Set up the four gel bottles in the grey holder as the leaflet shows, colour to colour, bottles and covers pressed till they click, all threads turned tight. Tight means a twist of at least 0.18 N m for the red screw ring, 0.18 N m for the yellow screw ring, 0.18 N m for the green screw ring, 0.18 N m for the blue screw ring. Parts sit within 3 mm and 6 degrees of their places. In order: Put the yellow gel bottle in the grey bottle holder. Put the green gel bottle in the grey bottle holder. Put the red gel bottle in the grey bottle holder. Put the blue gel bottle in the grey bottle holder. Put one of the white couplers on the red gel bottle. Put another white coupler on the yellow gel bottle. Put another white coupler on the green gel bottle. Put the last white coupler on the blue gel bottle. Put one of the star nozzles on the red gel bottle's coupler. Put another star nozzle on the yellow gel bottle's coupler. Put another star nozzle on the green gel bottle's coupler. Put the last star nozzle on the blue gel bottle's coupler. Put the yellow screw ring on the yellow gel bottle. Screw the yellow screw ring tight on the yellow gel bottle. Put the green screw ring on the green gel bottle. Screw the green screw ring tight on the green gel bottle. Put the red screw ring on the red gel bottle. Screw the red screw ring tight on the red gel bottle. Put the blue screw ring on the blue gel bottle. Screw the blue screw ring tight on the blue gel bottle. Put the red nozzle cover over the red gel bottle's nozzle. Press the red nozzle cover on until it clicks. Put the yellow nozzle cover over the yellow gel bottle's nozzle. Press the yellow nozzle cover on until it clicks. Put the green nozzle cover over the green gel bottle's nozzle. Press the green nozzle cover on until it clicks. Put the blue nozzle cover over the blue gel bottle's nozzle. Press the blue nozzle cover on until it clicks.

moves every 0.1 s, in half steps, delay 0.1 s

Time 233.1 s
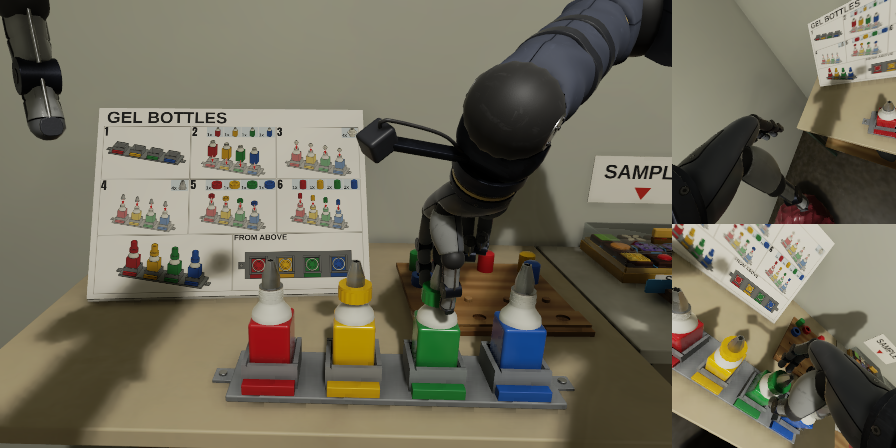C519 R531562381500600500498500600046t515517624i524577625m506578626r490541565l479539559e586491409 L456511327500600500574500433096t515512623i521394624m504394625r487393622l472396602e459499240

R500466500e506472494
R506450510500494500500e526448493
R517444530500488500500e555448500
R527462554500480500500
R536498574500472500500
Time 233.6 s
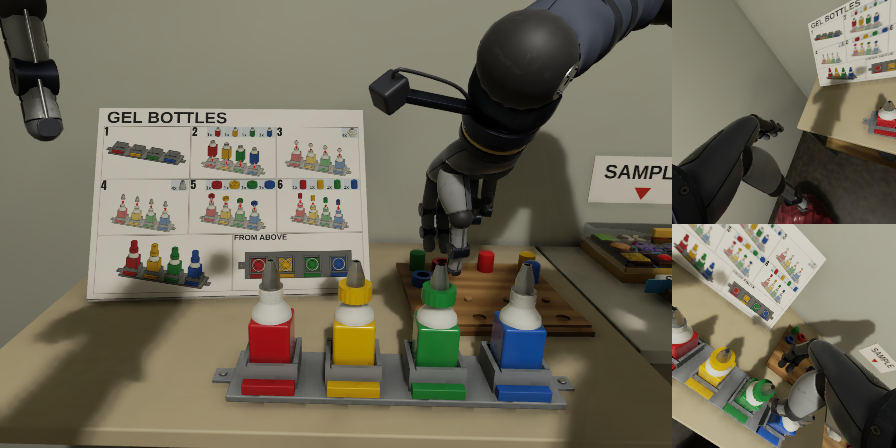C519 R534551387500600500489500599046t515517624i524577625m506578626r490540566l479539560e598482410 L456511327500600500574500433096t515512623i521394624m504394625r487393622l472396602e459498239

R537524588500470500500
R533530593500472500500
R527524594500478500500
R523518595500484500500
R519516597502486499500
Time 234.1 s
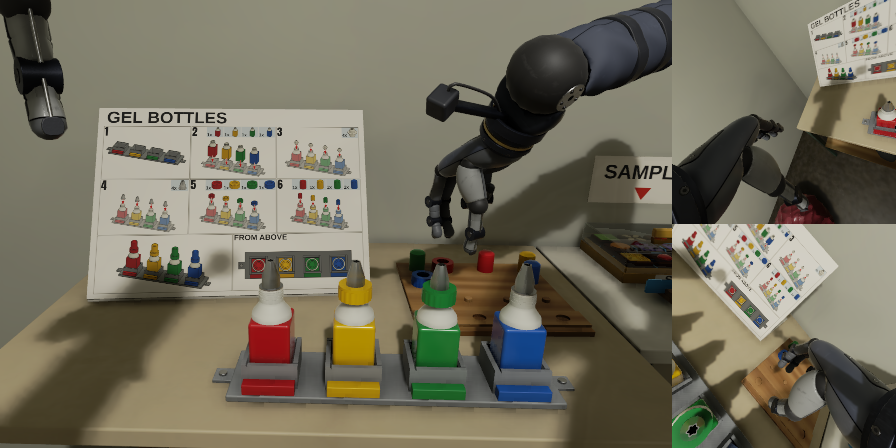C519 R542557409500600499468501595046t515517624i524577625m506578626r490540566l479539560e622490414 L456511327500600500574500433096t515512623i521394624m504394625r487393622l472396602e459499239

R519516600503486501500
R517514601501486502500
R519514600500488500500
R518514598500488500500e527510494
R518512598501488502500e518506495
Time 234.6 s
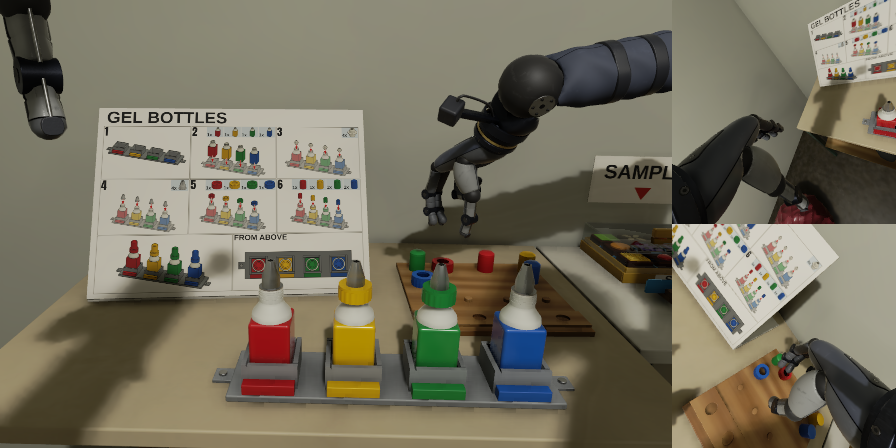C519 R547562439500600499455501589046t515517624i524577625m506578626r490540566l479539560e638498413 L456511327500600500574500433096t515512623i521394624m504394625r487393622l472396602e459499239

R515522590501488502500
R515540576502490499500
R510550553502494499500
R505548526
R501534509501498502500
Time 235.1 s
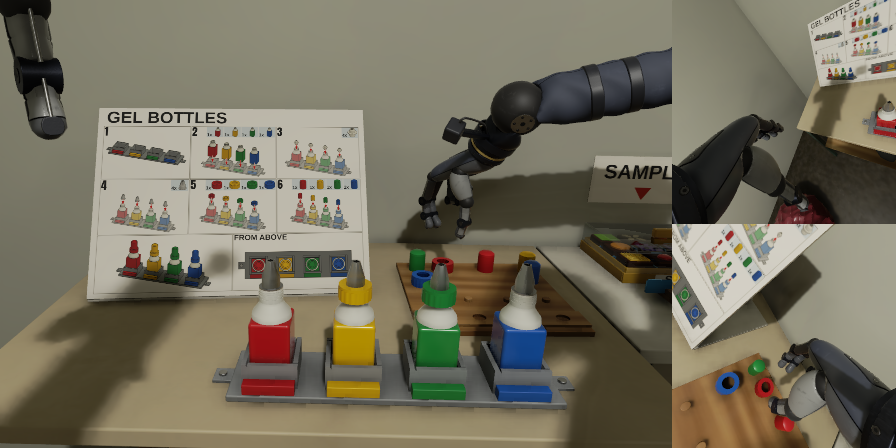C519 R550572457501600500448501585046t515517624i524577625m506578626r490540566l479539560e638502413 L456511327500600500574500433096t515512623i521394624m504394625r487393622l472396602e459499240

R500516500
hold
hold
R500500500
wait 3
R500518500
